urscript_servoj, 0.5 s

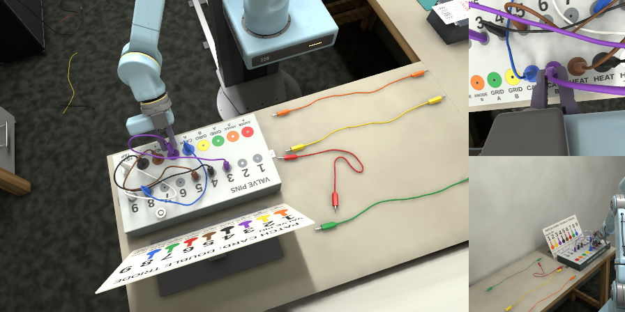R joints 57 35 6 104 49 36 -110, 479 -399 106, 60 1 -80, 0 -100 -1, 13. Torso joints 453. Camera 871 -313 780, -42 7 -91, 30 95 -7
servoj([0.9926, 0.6022, 0.0972, 1.8210, 0.8474, 0.6294, -1.9260])
rq_move(208)
set_torso([0.453])

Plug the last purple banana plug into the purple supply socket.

servoj([1.0064, 0.6181, 0.1108, 1.8269, 0.8695, 0.6126, -1.9508])
rq_move(254)
